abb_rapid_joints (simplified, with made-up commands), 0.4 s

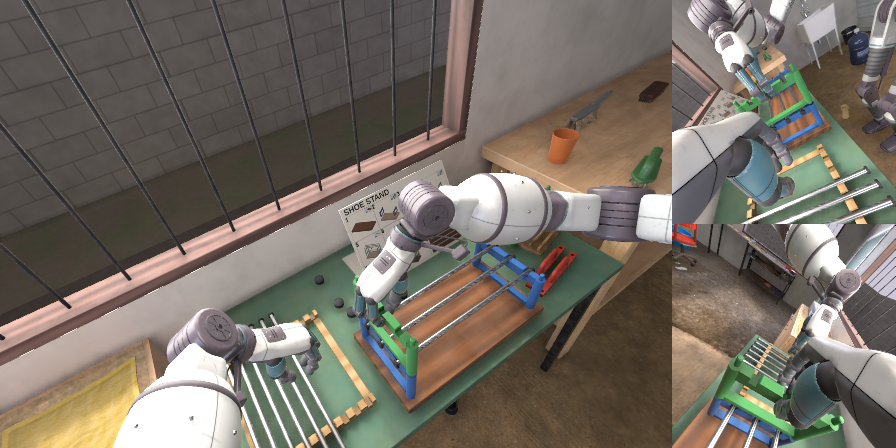R joints 68 15 -64 100 69 -72 -18, 565 215 265, 1 3 -100, 1 100 3, 12, tips 21 40 153, 33 72 155, 9 73 154. L joints 66 72 -66 94 114 -66 -75, 584 421 214, 0 1 -100, -10 100 0, 17, tips 21 -39 153, 34 -77 155, 9 -77 154. Torso joints 542. Base. Camera 211 444 918, 68 -30 -67, -51 -85 -13
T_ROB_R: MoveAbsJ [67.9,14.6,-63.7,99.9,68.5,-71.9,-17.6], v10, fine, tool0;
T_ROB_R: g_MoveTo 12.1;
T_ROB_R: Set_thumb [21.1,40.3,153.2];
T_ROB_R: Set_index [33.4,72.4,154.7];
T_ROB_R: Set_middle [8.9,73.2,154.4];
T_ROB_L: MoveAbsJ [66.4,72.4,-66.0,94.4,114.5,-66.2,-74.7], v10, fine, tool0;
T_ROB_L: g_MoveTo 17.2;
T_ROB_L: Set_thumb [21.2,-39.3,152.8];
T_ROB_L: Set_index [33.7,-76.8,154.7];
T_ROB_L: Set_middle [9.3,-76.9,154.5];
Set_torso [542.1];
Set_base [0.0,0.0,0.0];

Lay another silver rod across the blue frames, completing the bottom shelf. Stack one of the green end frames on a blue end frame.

T_ROB_R: MoveAbsJ [67.2,14.7,-64.0,99.6,68.0,-71.1,-18.2], v30, fine, tool0;
T_ROB_R: g_MoveTo 0.0;
T_ROB_R: Set_thumb [22.5,53.1,149.4];
T_ROB_R: Set_index [32.1,64.9,152.2];
T_ROB_R: Set_middle [8.3,68.0,152.3];
T_ROB_L: g_MoveTo 17.0;
T_ROB_L: Set_thumb [21.1,-39.5,152.8];
T_ROB_L: Set_index [33.7,-76.5,154.3];
T_ROB_L: Set_middle [8.8,-76.7,154.5];
Set_base [0.0,0.1,0.0];
